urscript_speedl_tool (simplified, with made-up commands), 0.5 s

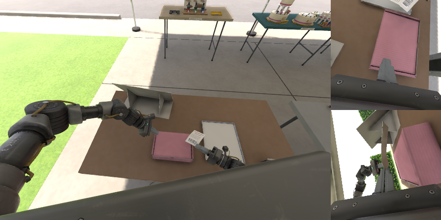R 184 679 236, -81 11 58, 9 99 -7, 0. L -56 688 326, 58 81 -5, -8 0 -100, 0. Base. Head -10 54. Camera 1616, 0 81 59, 100 0 0

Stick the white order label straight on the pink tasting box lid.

right: speedl(in_tool([-0.082, 0.008, 0.124, 0.00, -0.91, -0.10]), a=5)
right: rq_move(255)
left: speedl(in_tool([0.000, 0.000, 0.000, 0.00, 0.00, 0.00]), a=5)
left: rq_move(253)
set_base([0.000, 0.000, 0.000])
set_head([0.00, 0.00])
